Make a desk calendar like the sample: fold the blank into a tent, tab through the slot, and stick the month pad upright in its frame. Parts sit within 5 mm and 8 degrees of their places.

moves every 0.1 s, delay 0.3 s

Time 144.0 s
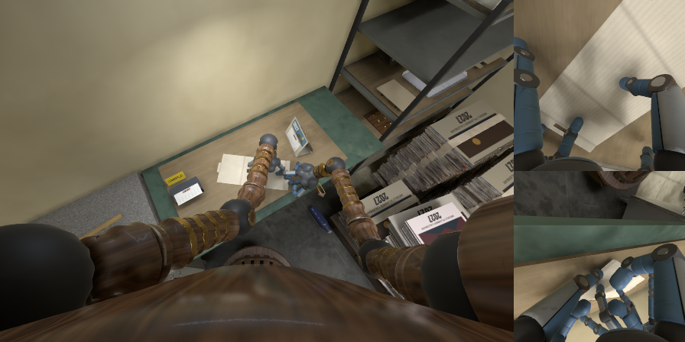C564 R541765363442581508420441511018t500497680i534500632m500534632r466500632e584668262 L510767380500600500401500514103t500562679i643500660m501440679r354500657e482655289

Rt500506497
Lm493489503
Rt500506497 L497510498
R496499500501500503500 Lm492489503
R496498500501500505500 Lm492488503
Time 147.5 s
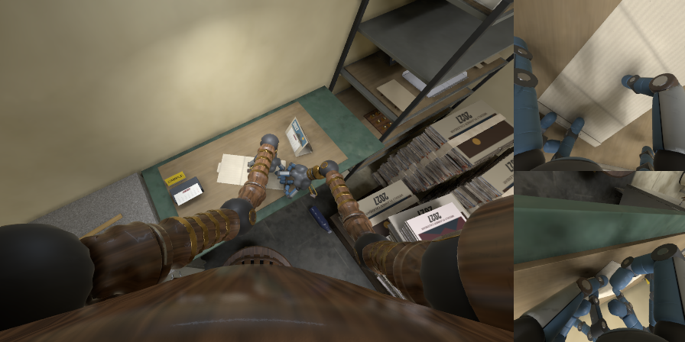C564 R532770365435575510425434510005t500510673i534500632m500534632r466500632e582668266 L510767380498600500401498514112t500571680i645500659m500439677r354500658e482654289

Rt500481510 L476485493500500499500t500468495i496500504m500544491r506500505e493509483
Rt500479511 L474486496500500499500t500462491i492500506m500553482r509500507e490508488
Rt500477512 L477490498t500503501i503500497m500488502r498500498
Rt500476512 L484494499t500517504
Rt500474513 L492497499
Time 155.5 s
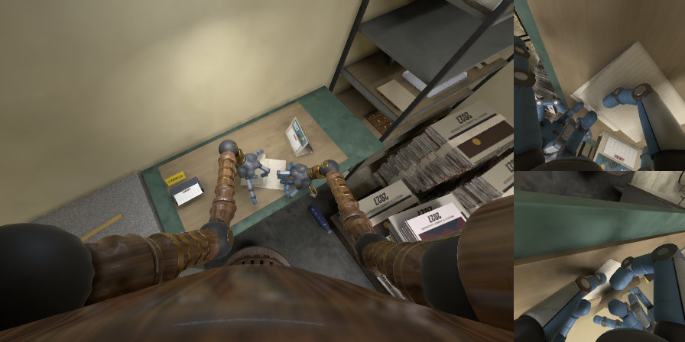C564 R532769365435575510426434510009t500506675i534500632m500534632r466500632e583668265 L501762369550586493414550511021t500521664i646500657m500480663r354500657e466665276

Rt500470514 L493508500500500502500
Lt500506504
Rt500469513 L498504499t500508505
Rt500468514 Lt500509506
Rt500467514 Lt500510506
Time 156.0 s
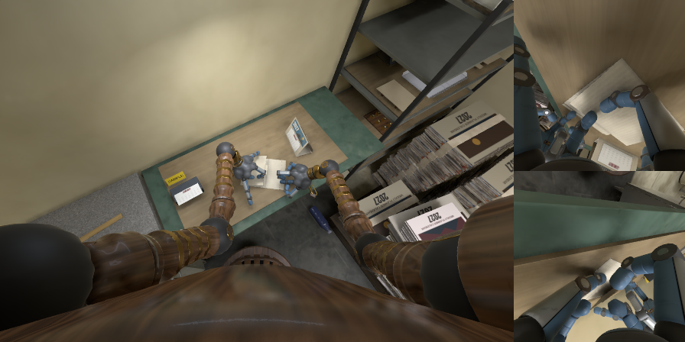C564 R532769365434575510426434510009t500505675i534500632m500534632r466500632e583668266 L496766370546588494412547512014t500514659i646500657m500480663r353500657e466665278

R499503498t500469514 Lt500511507
R499496498 Lt500512507
R497489501t500468513 Lt500511507
R495483505500499499500e505499501 Lt500511507
R490486511500499501500t500477508e513495512 Lt500511507
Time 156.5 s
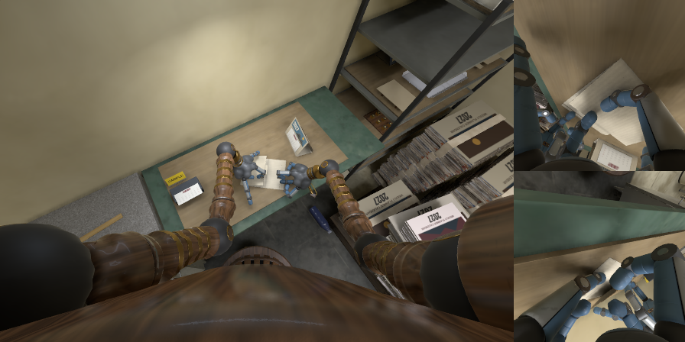C564 R532768365434575510426434510012t500502677i534500632m500534632r466500632e583668266 L496766370546589494412546512017t500517660i646500657m500480663r353500657e466665277

R483496517500500502500t500489504e513492525 Lt500511507
R478502520501500502500t500496501
R475504517501500502500t500499500 Lt500510507
R474504513t500503499
R473504511t500504499 Lt500511508
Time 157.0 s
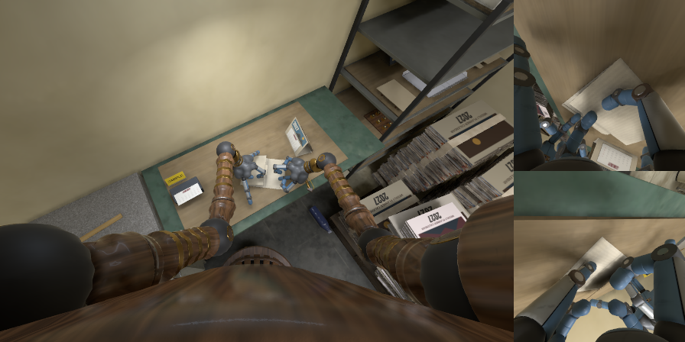C564 R524762372433574509427432510036t500479687i534500632m500534632r466500632e586666272 L496765370546589494412546512019t500519662i646500657m500480663r353500657e465665277

R474503510501500501500t500505499
R484502506t500505498
Lt500511508
Rt500507497
Rt500510496
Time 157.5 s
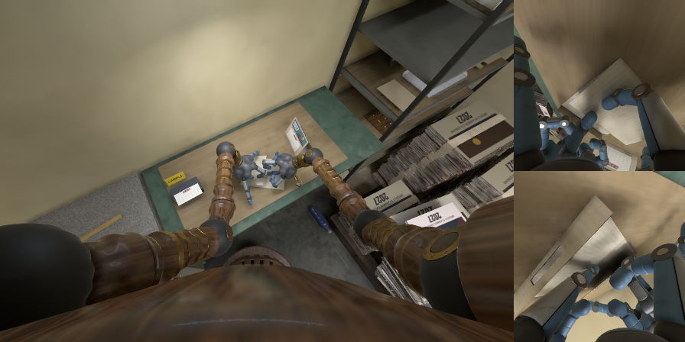C564 R512764378432572509428431509027t500487685i534500632m500534632r466500632e583663283 L496765370546589494412546512019t500519662i646500657m500480663r353500657e466665276

R499499499t500509496
Rt500506497 Lt500511508
R501497500 Lt500512509
R504493499
R503494499
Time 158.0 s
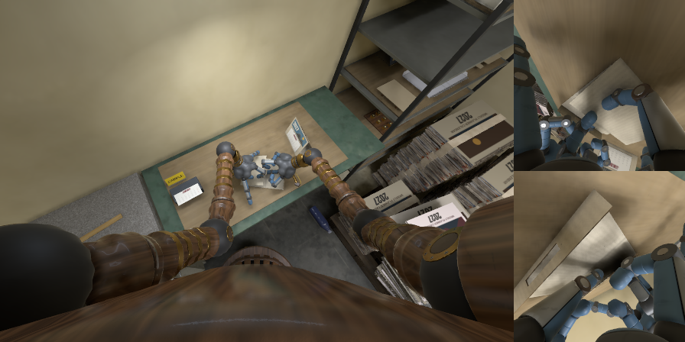C564 R512764378431572509428431509015t500499679i534500632m500534632r466500632e583664282 L496765370546589494412546512019t500519662i646500657m500480663r353500657e466665276

R501497499
hold
hold
R498494500t500502499
R497490500 Lt500513509
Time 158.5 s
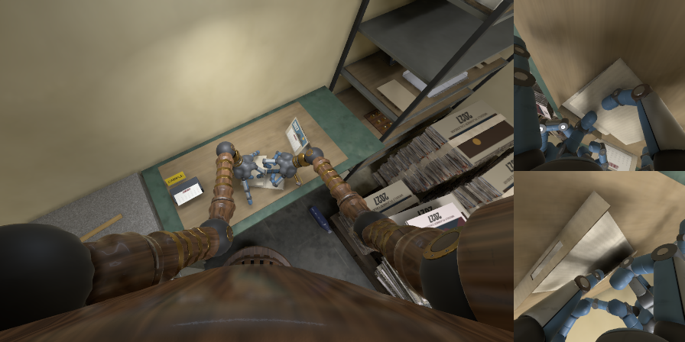C564 R514762378432572509428431509016t500499679i534500632m500534632r466500632e584664281 L496765370546589494412546512019t500519662i646500657m500480663r353500657e466665276

R495490500t500503498
R493492500t500504497
R491495500t500505497e502498505
R490497500
R491499500
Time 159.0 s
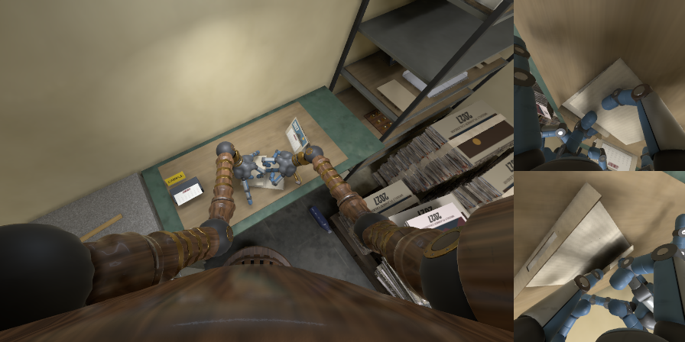C564 R512759378432572509428431509017t500498679i534500632m500534632r466500632e584664280 L496765370546589494412546512019t500519662i646500657m500480663r353500657e465665276

R491502499t500503498 Lt500514509
R493503500
R495503500
Rt500500501
Rt500497502
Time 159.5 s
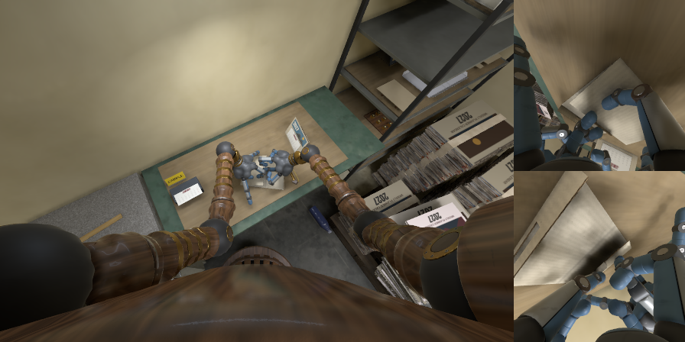C564 R508759379432572509428431509011t500504676i534500632m500534632r466500632e583664282 L496765370546589494412546512019t500519662i646500657m500480663r353500657e466665276

hold
Rt500495503 Lt500514510
Rt500495503
Rt500494503
R503497497t500494503
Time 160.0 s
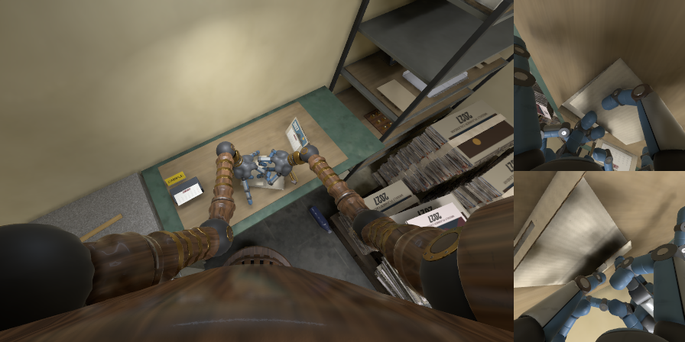C564 R508759379431572509428431509011t500504677i534500632m500534632r466500632e583664282 L496765370546589494412546512019t500519663i646500657m500480663r353500657e466665276

R508492494t500493504
R520492489498502502500 Lt500515509
R534496484495505504500 Lt500515510
R541500481493506505500t500502499e506504479
R543502481493506505500t500503498e507502482
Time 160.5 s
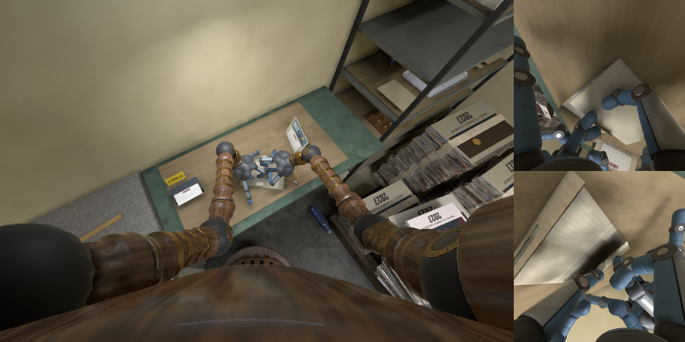C564 R513757376431572509429430511018t500497681i534500632m500534632r466500632e584665276 L496765370546589494412546512019t500519663i646500657m500480663r353500657e466665276

R543503481493507505500t500503498e506501484
R542503481492507505500e507501487
R533509484493505504500e508499496
R519517489496503502500
R504516495498501501500
